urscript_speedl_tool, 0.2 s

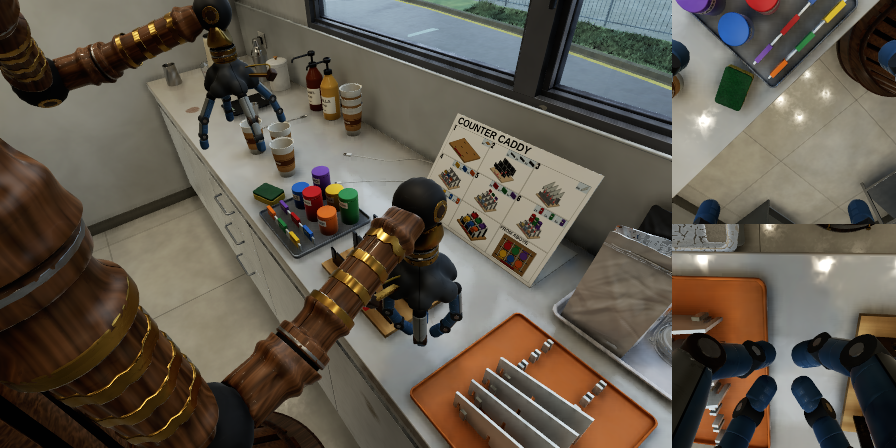R 108 655 437, 5 99 -12, 21 11 97, 27, tips 0 -24 179, 23 0 178, 0 23 178, -23 0 179. L -287 459 945, 0 100 0, 54 0 -84, 195, tips 0 110 179, 110 0 179, 0 -110 179, -110 0 179. Base. Camera 1641, -6 65 76, 100 9 0

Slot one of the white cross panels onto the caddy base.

speedl(in_tool([-0.160, -0.168, 0.035, 0.05, -0.11, 0.01]), a=5) # right
rq_move(219) # right
set_thumb([0.000, 0.000, 0.000]) # right
set_index([0.000, 0.000, 0.000]) # right
set_middle([0.000, 0.000, 0.000]) # right
set_ring([0.000, 0.000, 0.000]) # right
speedl(in_tool([0.000, 0.000, 0.000, 0.00, 0.00, 0.00]), a=5) # left
rq_move(0) # left
set_thumb([0.000, 0.000, 0.000]) # left
set_index([0.000, 0.000, 0.000]) # left
set_middle([0.000, 0.000, 0.000]) # left
set_ring([0.000, 0.000, 0.000]) # left
set_base([0.000, 0.000, 0.00])
